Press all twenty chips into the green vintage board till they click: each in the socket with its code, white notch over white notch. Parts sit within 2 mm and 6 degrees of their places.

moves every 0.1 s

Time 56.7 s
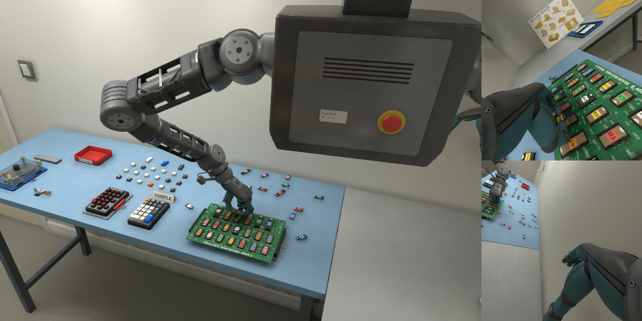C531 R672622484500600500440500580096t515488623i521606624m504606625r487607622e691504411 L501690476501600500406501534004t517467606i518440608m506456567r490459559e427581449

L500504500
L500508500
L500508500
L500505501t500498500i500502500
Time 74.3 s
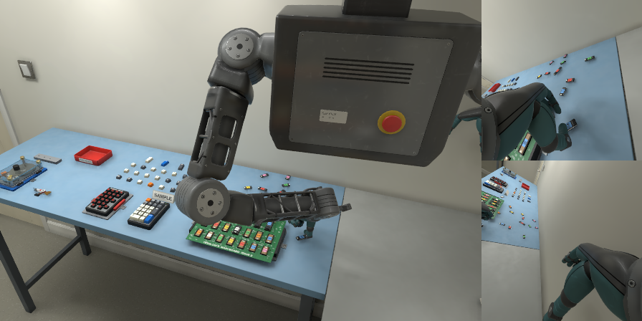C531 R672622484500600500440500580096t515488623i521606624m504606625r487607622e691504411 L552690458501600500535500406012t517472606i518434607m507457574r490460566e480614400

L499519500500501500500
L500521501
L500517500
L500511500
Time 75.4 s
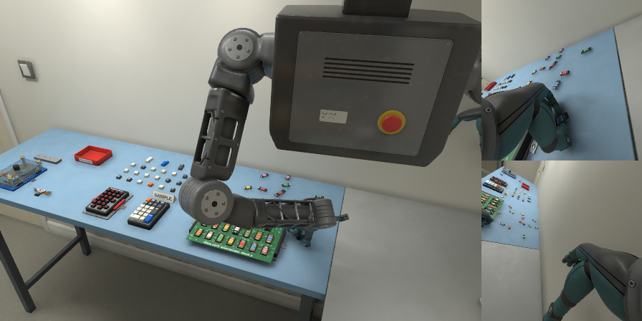C531 R672622484500600500440500580096t515488623i521606624m504606625r487607622e691504411 L552699458500600500534500406011t517472606i518435607m507457574r490460566e482616402

Li500504500
Li500504501
Li500504501
Lt500502500i500500501
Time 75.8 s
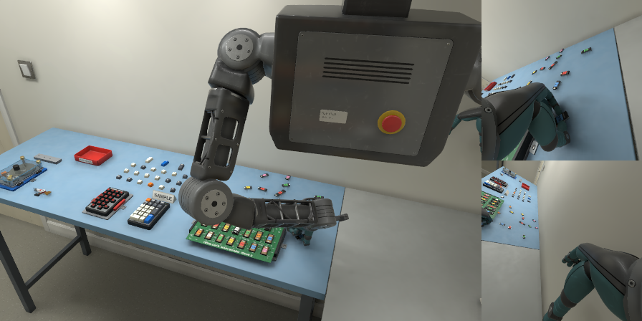C531 R672622485500600500440500580096t515488623i521606624m504606625r487607622e691504411 L552699458500600500534500406005t517468606i518439608m507457574r490460566e482616402

Lt500500499i500501499m500500499r500500499
Lm500500497r500500497
L500497499t501497499i501504499
L500490500m500500497r500500497
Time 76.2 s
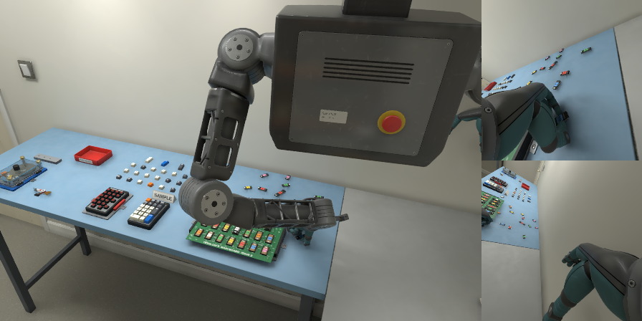C531 R672622484500600500440500580096t515488623i521606624m504606625r487607622e691504411 L552699458500600500534500406005t517468606i518440607m507456572r490460564e482616402

L496482499499496500500m500500497r500500497
L490475498500490500500t500497499i500503499m500500497
L480475495500481500500m500500497r500499498e494491490
L469480492500471500500t500497499r500499498e494492492
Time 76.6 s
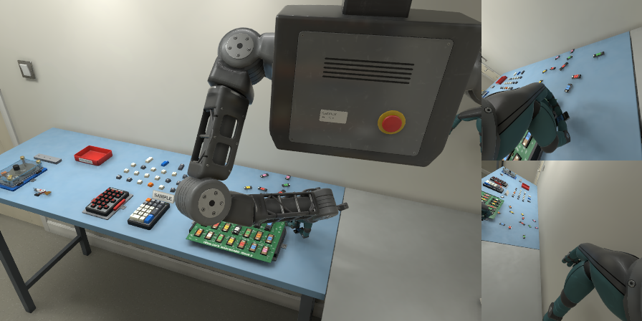C531 R672622484500600500440500580096t515488623i521606624m504606625r487607622e691504411 L548690457501600500548499412004t518467606i518440608m507456568r490459561e480612398

L462489491500465500500m500499498e495493493
L460498490500463500500e499494493
L464504491500465501500e500497496
L470506493500471501500e499499500
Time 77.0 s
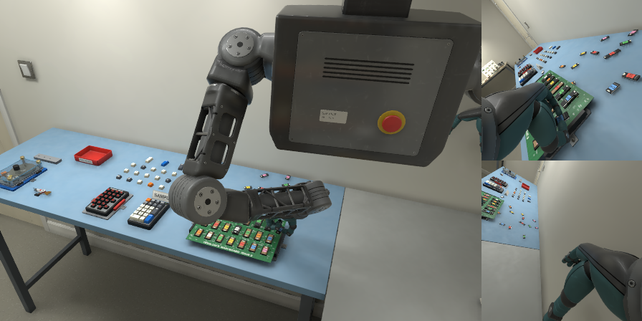C531 R672622484500600500440500580096t515488623i521606624m504606625r487607622e691504411 L532688453501600500585499447004t518467606i518440608m507455566r490459559e478610395

L479506494500480501500e499499500
L487504496500488501500
L494502498499494500500
hold
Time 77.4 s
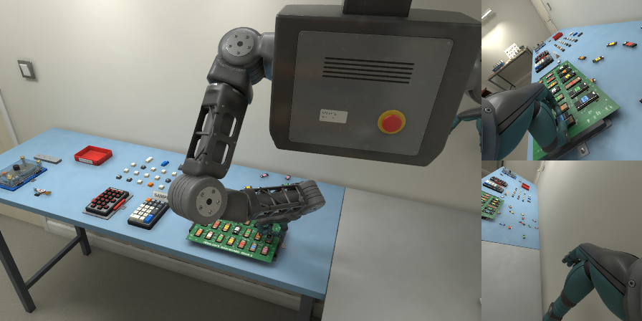C531 R672622484500600500440500580096t515488623i521606624m504606625r487607622e691504411 L525690451501600500594499466004t518467606i518440608m507455566r490459559e478609394

hold
hold
hold
hold
L501504500500501500500
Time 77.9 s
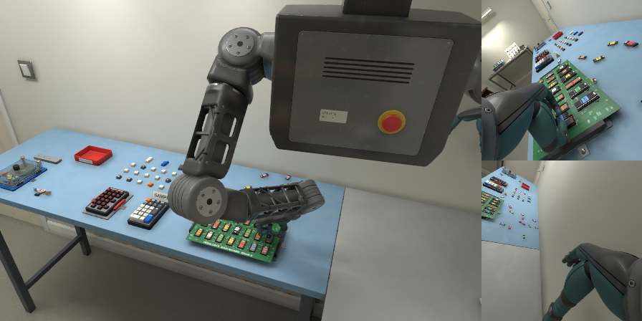C531 R672622484500600500440500580096t515488623i521606624m504606625r487607622e691504411 L525690451501600499594499466004t518467606i518440608m507455566r490459559e478609394

L501508499500502500500
L501508499
L500506500501501500500t500498499i500502499
L500505500
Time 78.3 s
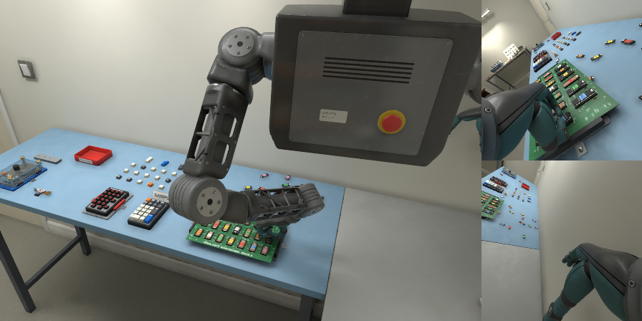C531 R672622484500600500440500580096t515488623i521606624m504606625r487607622e691504411 L525692451501600500593500465000t518463603i519443606m507455566r490459559e479610395

L500505499
hold
hold
L501500500t500502503i500501501
hold
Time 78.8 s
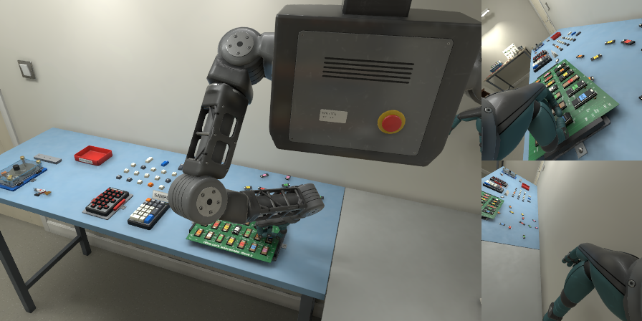C531 R672622484500600500440500580096t515488623i521606624m504606625r487607622e691504412 L525692451501600500593499464000t518462604i519444607m507455566r490459559e479610395

hold
Lt500500502i500502500
L500500500t500500501
hold
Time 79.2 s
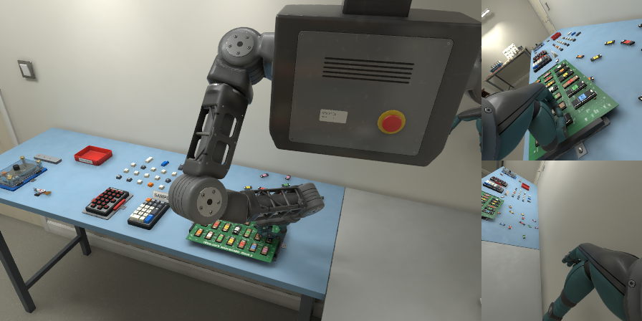C531 R672622484500600500440500580096t515488623i521606624m504606625r487607622e691504411 L525692451501600500593499464000t518462604i519445607m507455566r490459559e479610395

Lt500500501
Li500502500
hold
L500500500
Lt500499501i501502499
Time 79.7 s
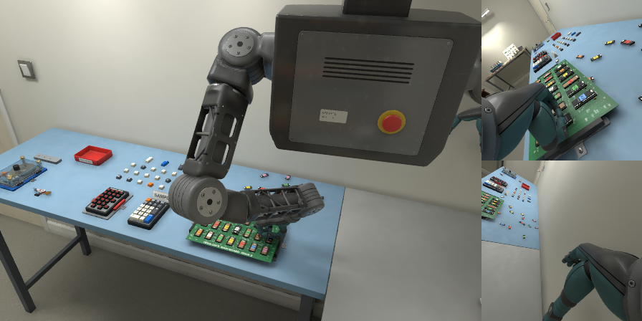C531 R672622484500600500440500580096t515488623i521606624m504606625r487607622e691504411 L525692451501600500593499464000t518461604i519446607m507455566r490459559e479610395

Li500499499
Li500500499
L500501500i500501500
L500504499t500504501i500498501m500500502r500500502
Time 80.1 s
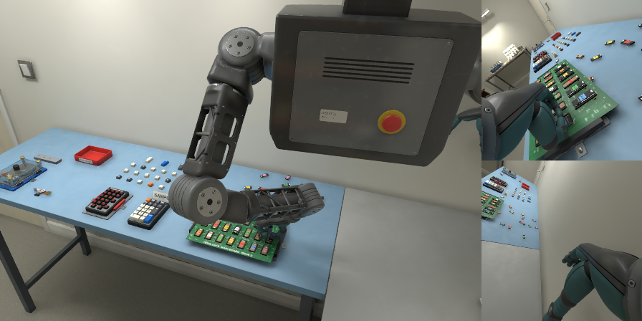C531 R672622484500600500440500580096t515488623i521606624m504606625r487607622e691504411 L525692451501600500593499464000t518460605i519446607m507455566r490459559e479610395

L500505498t500508502i499492501m499499504r500501505
Lt499511504i498489501m499501507r500501506
Lt499512504m500502505r500501505
Lt499512504m500501504
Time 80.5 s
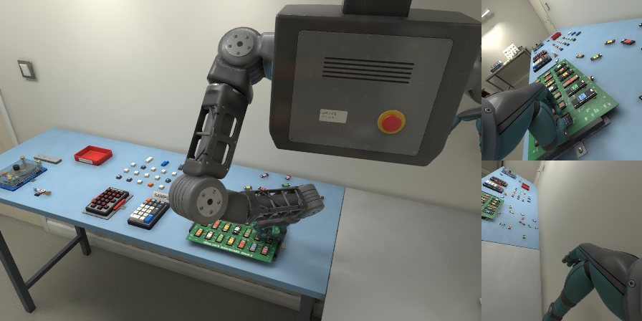C531 R672622485500600500440500580096t515488623i521606624m504606625r487607622e691504412 L525692451501600500593500464004t518466604i518436608m506457572r490460565e479610395

Lt500510504
Lt500508503
L500500499t500506503
L499496499t500503502
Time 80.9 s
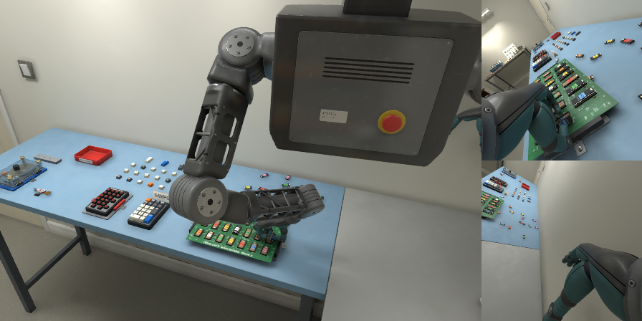C531 R672622484500600500440500580096t515488623i521606624m504606625r487607622e691504411 L526693451501600500593499464015t517476607i517435608m506457574r490460566e479610395

L499492500t500498500
L500494500t500495499
hold
Lt500497499
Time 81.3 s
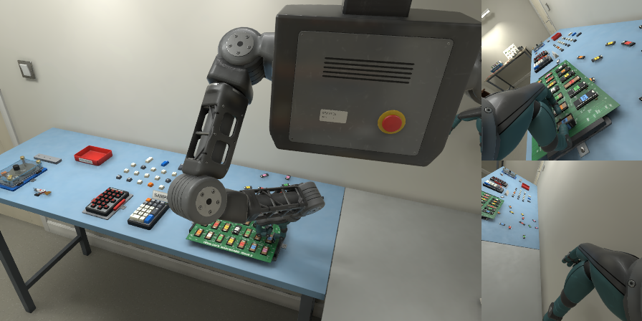C531 R672622484500600500440500580096t515488623i521606624m504606625r487607622e691504411 L525690451501600500593499464012t517473607i517435608m506457574r490460566e478609394

hold
hold
hold
hold
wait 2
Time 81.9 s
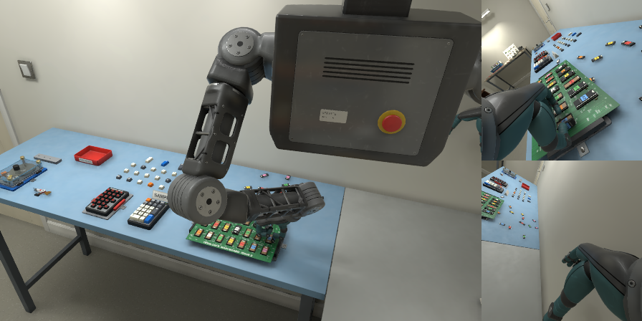C531 R672622484500600500440500580096t515488623i521606624m504606625r487607622e691504411 L525691451501600500593500464010t517471607i517435608m506457574r490460566e478609394

L501495500497506501500t499511501i499488500
L502492500494513503500t498513502i499487499
L503494500490522506500t498511501
L505498500487530509500t499504499
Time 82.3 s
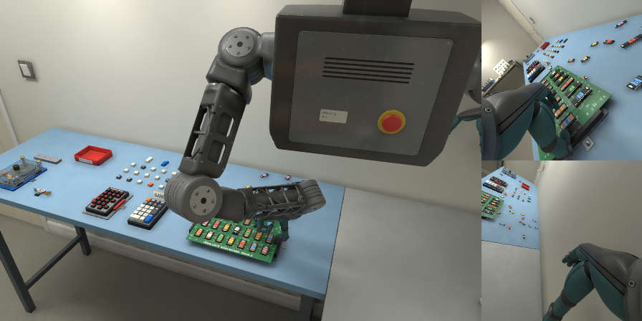C531 R672622484500600500440500580096t515488623i521606624m504606625r487607622e691504411 L526688450493599490582500443029t516483608i516423607m506456574r490460566e476610396

L505500499487534511500t500501499e488510522
L505500499488535512500
L505500499490534514500
L507500499492534515500
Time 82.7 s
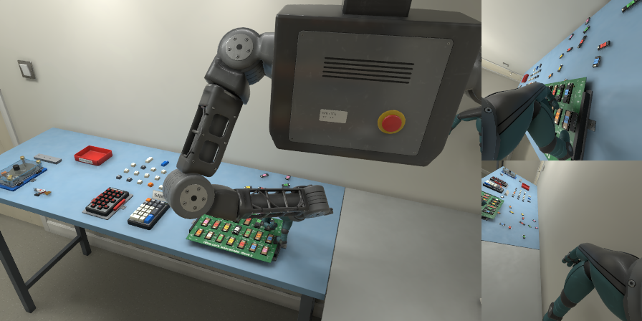C531 R672622484500600500440500580096t515488623i521606624m504606625r487607622e691504411 L528688450468593484544500410029t516484607i516422607m506456574r490460566e472614405

L507500498494534516500
L505500498496534517500
L505501498498534517500
L506502498500534517500e494506519
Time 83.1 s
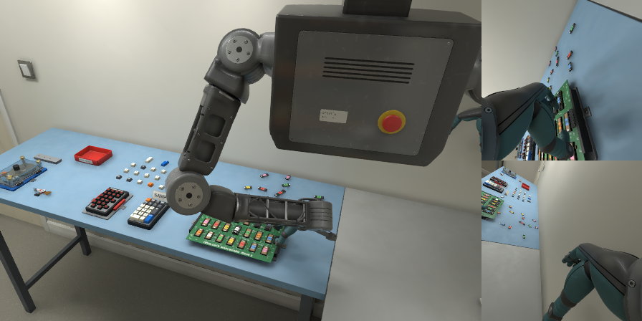C531 R672622484500600500440500580096t515488623i521606624m504606625r487607622e691504412 L529688450442581503495500400029t516484607i516422607m506456574r490460566e470617412

L505502498501529514500
L503502499502522511500
L502501499502514507500
L502501499501508504500
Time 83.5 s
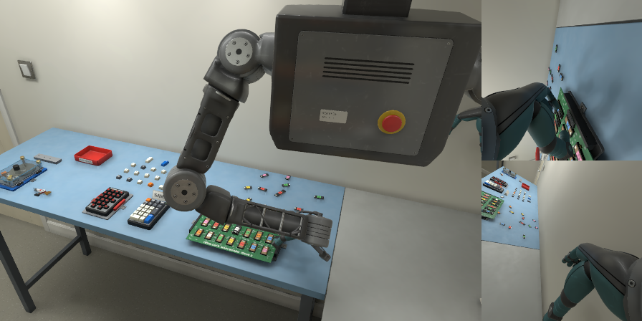C531 R672622484500600500440500580096t515488623i521606624m504606625r487607622e691504412 L530688450434572524466500406029t516484607i516422607m506456574r490460566e468618417

hold
L500500500500501500500
hold
hold
hold
